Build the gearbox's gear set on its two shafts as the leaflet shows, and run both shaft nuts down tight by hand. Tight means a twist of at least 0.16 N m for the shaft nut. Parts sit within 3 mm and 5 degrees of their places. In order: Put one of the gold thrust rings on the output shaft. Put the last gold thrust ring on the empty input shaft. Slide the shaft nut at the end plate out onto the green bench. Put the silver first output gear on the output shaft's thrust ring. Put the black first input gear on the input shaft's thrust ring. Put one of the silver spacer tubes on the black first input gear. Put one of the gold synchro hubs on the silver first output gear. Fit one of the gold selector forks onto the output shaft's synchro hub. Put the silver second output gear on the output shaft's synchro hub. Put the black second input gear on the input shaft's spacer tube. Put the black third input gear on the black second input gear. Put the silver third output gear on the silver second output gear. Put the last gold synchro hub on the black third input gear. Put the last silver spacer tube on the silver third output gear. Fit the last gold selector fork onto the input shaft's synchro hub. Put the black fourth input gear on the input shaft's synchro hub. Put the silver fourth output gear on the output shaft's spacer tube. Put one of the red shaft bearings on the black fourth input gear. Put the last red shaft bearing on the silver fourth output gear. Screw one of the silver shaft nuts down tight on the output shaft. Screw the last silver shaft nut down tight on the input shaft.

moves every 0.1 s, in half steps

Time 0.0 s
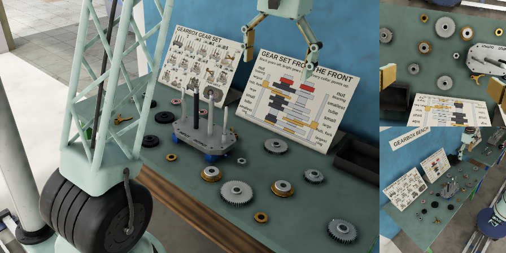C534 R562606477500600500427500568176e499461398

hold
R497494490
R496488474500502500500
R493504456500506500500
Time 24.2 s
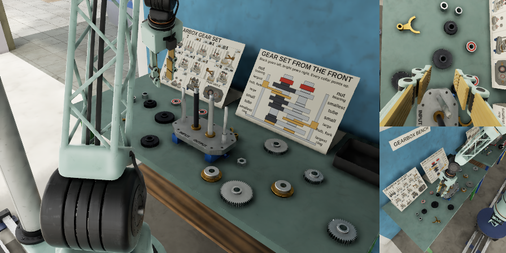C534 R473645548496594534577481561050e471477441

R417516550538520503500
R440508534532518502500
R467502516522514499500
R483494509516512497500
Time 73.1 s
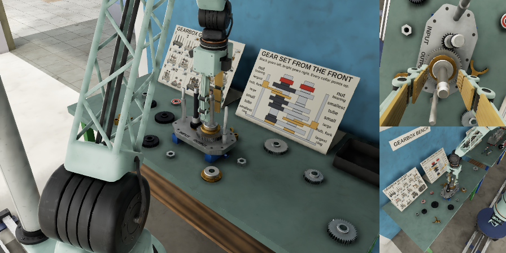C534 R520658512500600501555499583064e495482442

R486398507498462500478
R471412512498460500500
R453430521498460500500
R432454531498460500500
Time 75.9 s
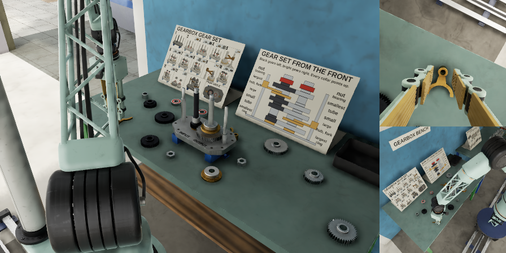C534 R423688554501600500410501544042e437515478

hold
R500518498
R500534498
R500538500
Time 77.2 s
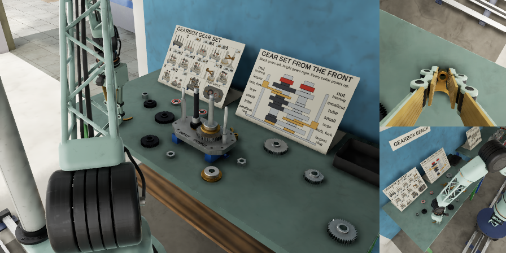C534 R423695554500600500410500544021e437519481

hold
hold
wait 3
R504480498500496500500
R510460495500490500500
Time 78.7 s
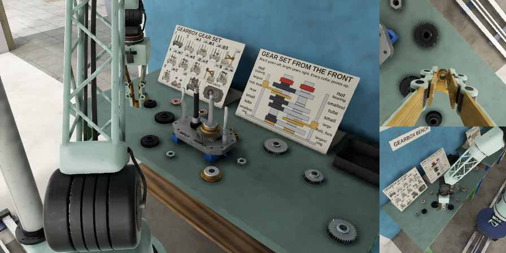C534 R451665541499600501400499507021e455494462

R583440458498476498500
R583440458498474498500
R585438460498474498500
R585438460496474496500
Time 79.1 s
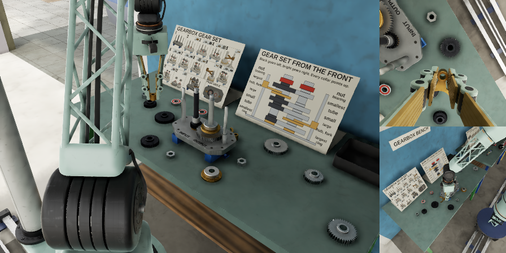C534 R468652532499600502401499489021e465484450

R585440460496474496500
R583440460498476496500
R583440460498476498500
R585440458498474498500
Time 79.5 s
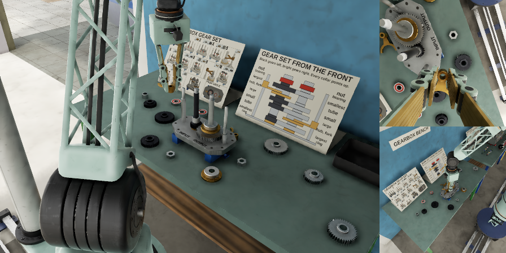C534 R486640523499600502404499471021e474476438

R589446458498474498500
R591454456496474496500
R595464455496474496500
R597474453498474496500
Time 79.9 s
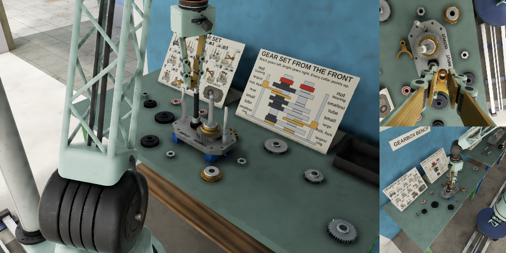C534 R505631514499600501412499452021e482470427

R599484453498474496500
R599494453498474496500
R595512457498474496500
R583524460498474496500
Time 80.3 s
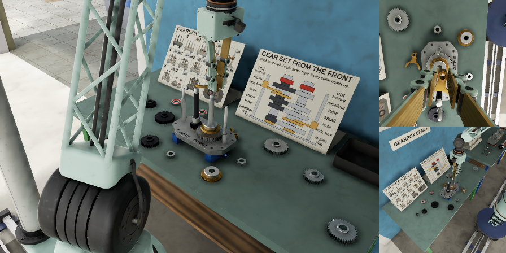C534 R525631504499600501423499436021e491469422

R560536470498476496500
R539544481498482496500
R520538493500488496500
R508524497500492498500
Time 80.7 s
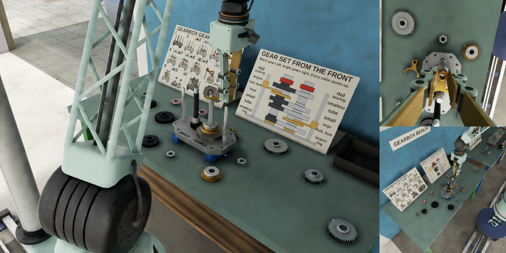C534 R532639501499600500431500427021e497472424

R500510498
hold
hold
hold
R500514502
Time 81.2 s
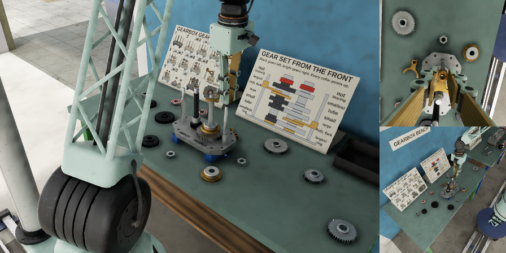C534 R532639501500600500432500427021e497472425

R500528502500502500500
R500536502
R500534500
R502542500
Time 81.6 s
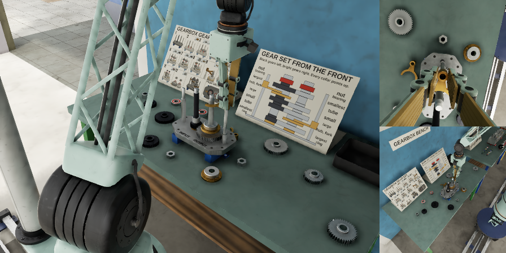C534 R532646501500600499431499427021e499475429

R500554500
R500570500
R500582500
R500578500502500500500
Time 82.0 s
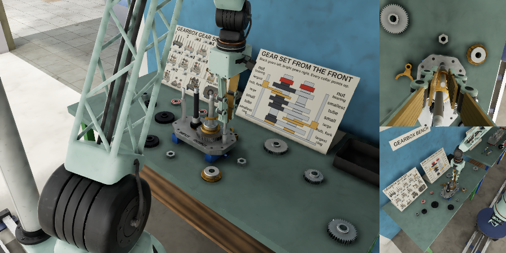C534 R532661501500600499431499427021e503481438

R500562500
R500540500
R500524502
R500508500
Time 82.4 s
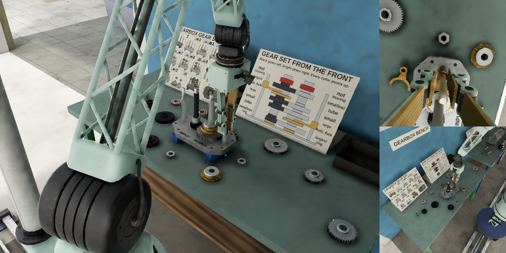C534 R532671501500600500431500427021e505486444

R500502500
hold
hold
R500502500498500500514
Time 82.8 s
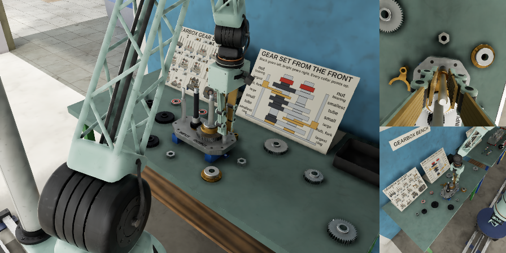C534 R532671501500600500431500427021e506486444

R500502500500500500513
R500500500500500500500
hold
hold
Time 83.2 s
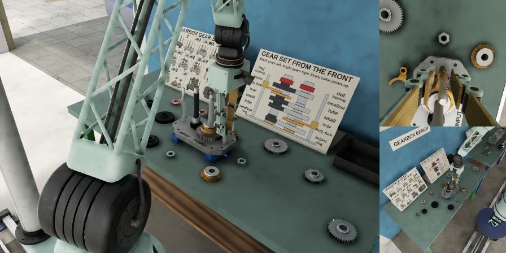C534 R532671501500600500431500427034e506486444

R500502500
hold
hold
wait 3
R500478500
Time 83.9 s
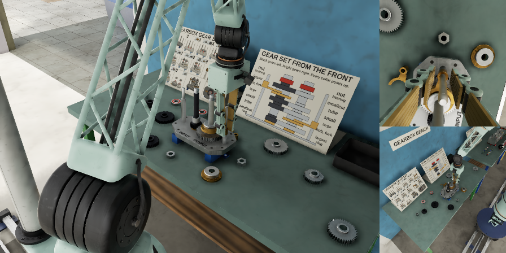C534 R532671501500600500431500427034e506487444

R500454500
R500422500
R500404502
R502390500
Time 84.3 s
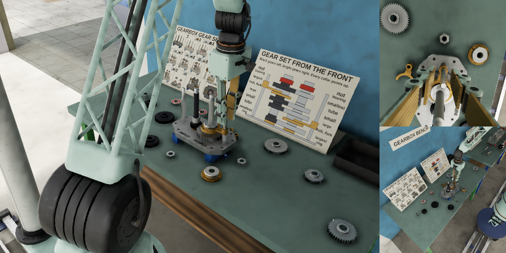C534 R532657501500600501431501427034e501479435

R508392501
R531414508
R555450512498500502540
R575508517498500502540
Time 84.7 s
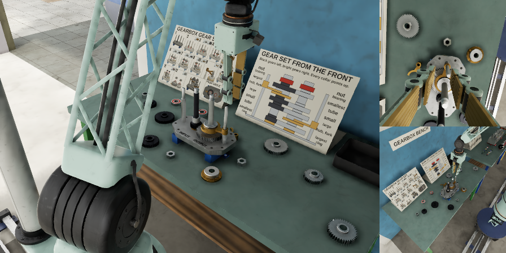C534 R538638503500600501432501427034e500473425

R581556518498500500540
R581584518498500500540
R579590517500500498540
R579588517502500496540
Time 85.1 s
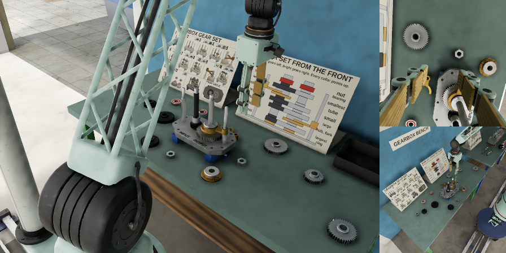C534 R554652506498600499432498427073e513484436

R579590517502500496534
R579590515
R577590517
R573588517
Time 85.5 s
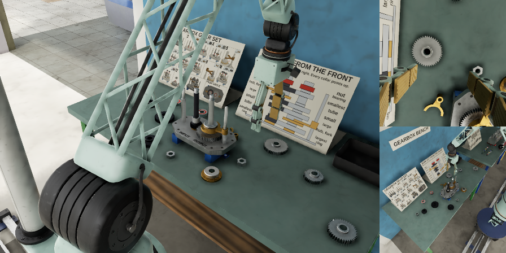C534 R571671510498600499432498427107e528498446

R565584514
R553574510
R539562507
R520544503
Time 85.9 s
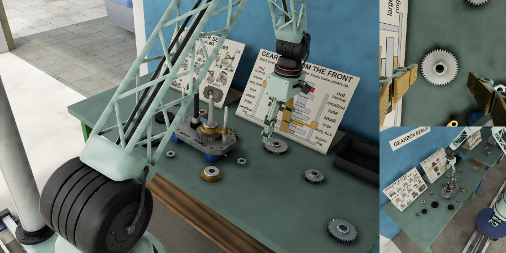C534 R582686512498600499432498427107e538511453

R510530501
hold
hold
R500500500
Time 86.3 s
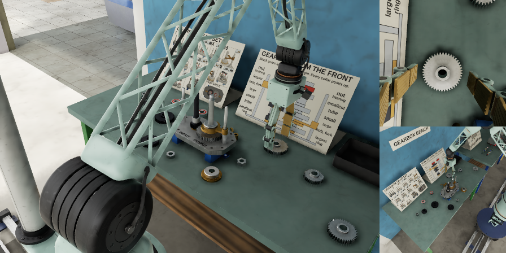C534 R583690512500600500432499427107e539513454

hold
hold
hold
R500518500
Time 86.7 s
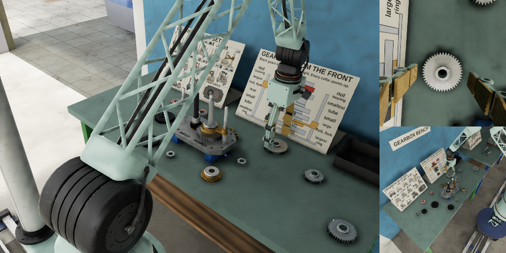C534 R583690512500600500432500427107e539513454

R500536500
R500538502
R500524500
R500510500
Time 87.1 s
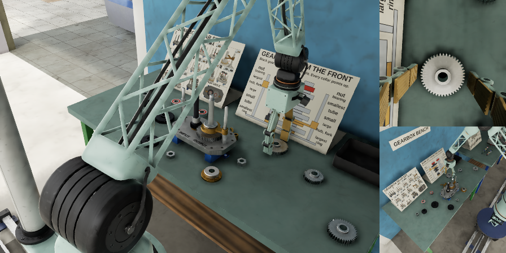C534 R583696512500600499432500427107e541517456

hold
R500500500
R500500500502500500469
hold
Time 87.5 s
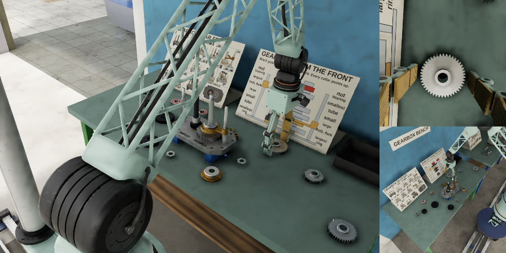C534 R583697513500600500432500427107e541517456

hold
hold
hold
hold
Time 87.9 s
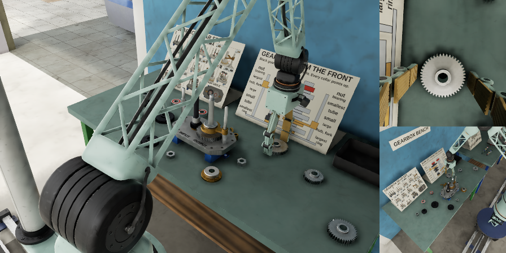C534 R583697513500600500432500427105e541517456

hold
hold
hold
hold
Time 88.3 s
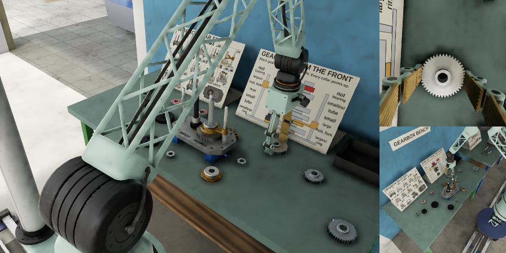C534 R583697512500600500432500427086e541517456

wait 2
R498480500
R492456501
R478424500
R464404500
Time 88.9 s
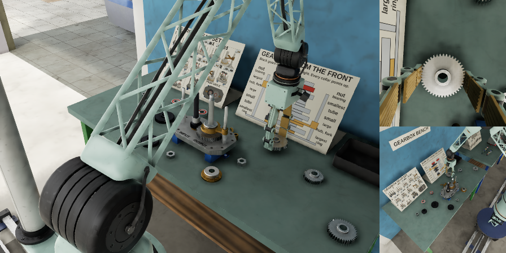C534 R581689512500600501432501427086e538511453

R448396500
R436398500
R430404501
R426406501
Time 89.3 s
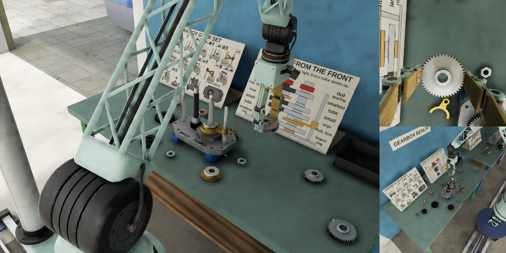C534 R569669512501600501432502427086e525496446

R428406501
R428406501
R426406501
R424408501
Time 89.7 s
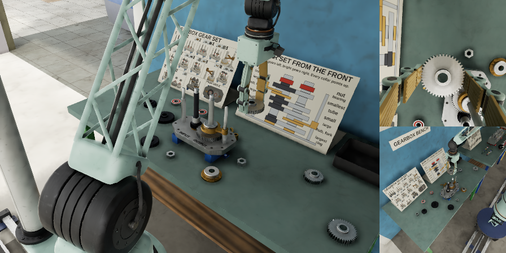C534 R553650512501600501432502427086e511483437

R420414501
R414424500
R406446500
R402470501
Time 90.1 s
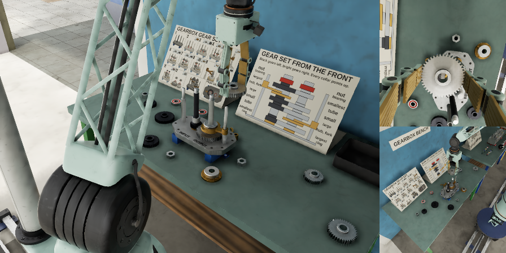C534 R535635512501600501432502427086e497474429

R414492502
R434506501
R460512501
R480514499
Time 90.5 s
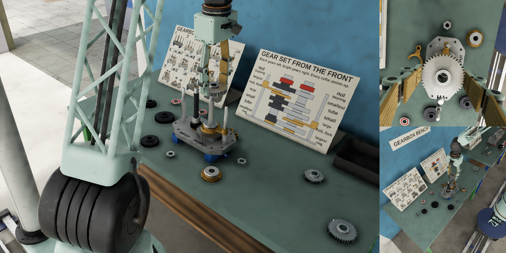C534 R521635512501600500432501427086e490473429

R494508500
hold
hold
R500496500
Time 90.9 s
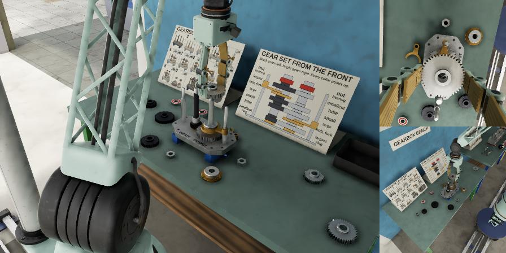C534 R520637512500600500432500427086e491473430

R500498500
R500510500
R498524500
R498532500
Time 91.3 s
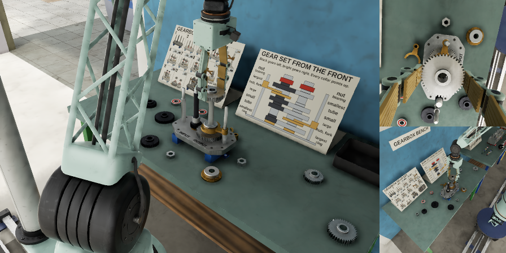C534 R520641512500600500432500427086e491474431

R500532500
R500538500
R500550500
R500572500
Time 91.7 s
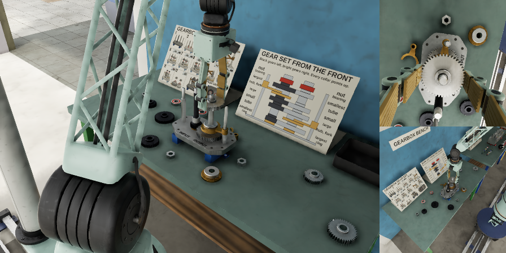C534 R520651512500600501432500427086e493478436

R500582500
R500576500
R500560500
R500540500
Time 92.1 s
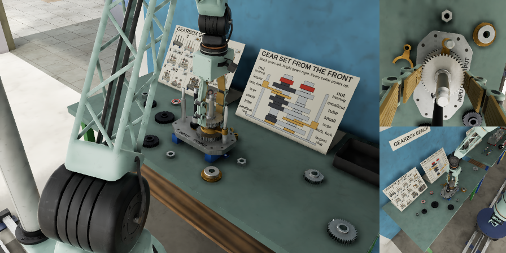C534 R520667512500600500432500427086e496486447

R500522500
R500506500
hold
hold
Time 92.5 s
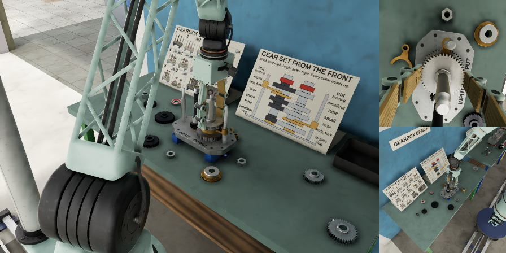C534 R520669512500600500432500427086e497487449

R500502500500500500514
R500500500500500500513
hold
hold
R500502500
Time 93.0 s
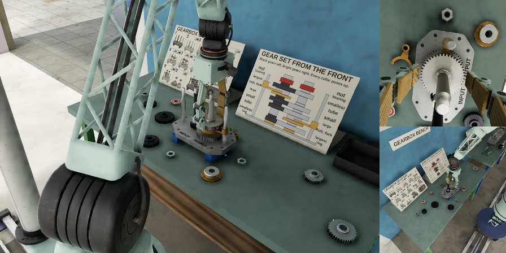C534 R520669512500600500432500427099e497487449

hold
hold
hold
R500480500
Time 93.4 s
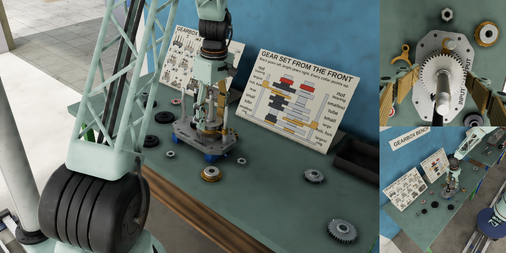C534 R520669512500600500432500427099e497488449

R500458500
R500430500
R498414500
R493400509
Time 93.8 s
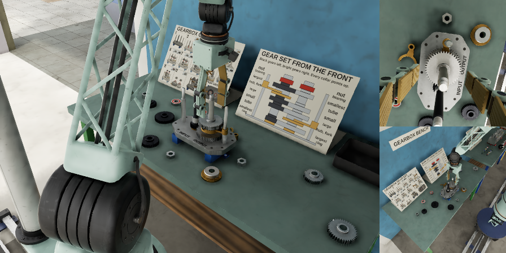C534 R520653513500600501432501427099e494481441

R485400517
R469418540
R452438559
R439466578
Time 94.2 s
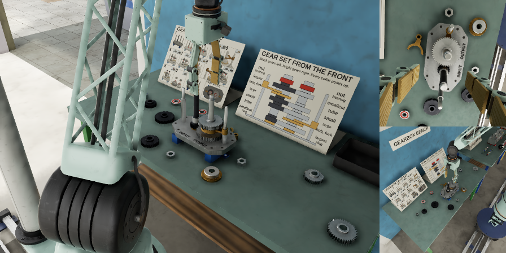C534 R512637522500600501432501427099e488475434

R434490585498498500476
R432512585
R432524585
R433534583
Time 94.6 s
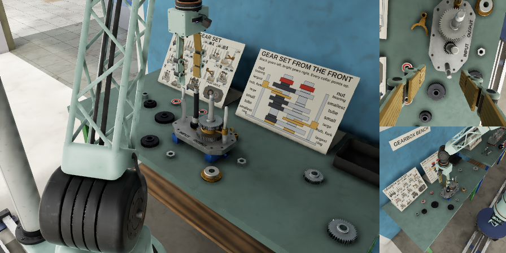C534 R498639539501600499432500427075e481482446

R435544581
R437556576
R441562574
R443564572
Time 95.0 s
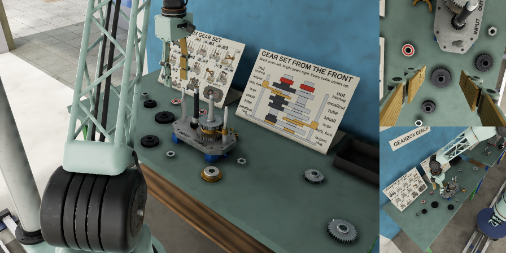C534 R485650555501600498432499427075e475493461

R443566572
R443566570
R443568572
R443566570
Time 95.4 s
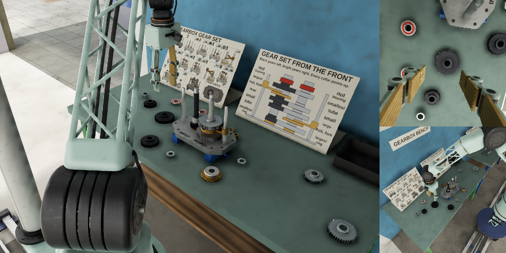C534 R474663570501600498432499427075e469507475

R443566570
R443566570
R443568570
R446566566
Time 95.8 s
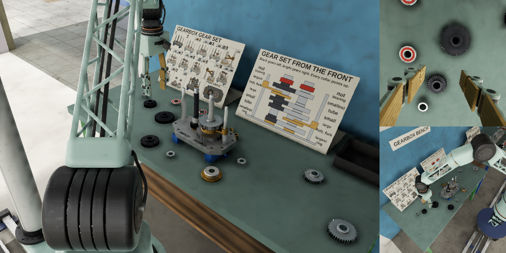C534 R462676584501600498432499427075e463524487

R454564559
R465558544
R474552532
R485538519
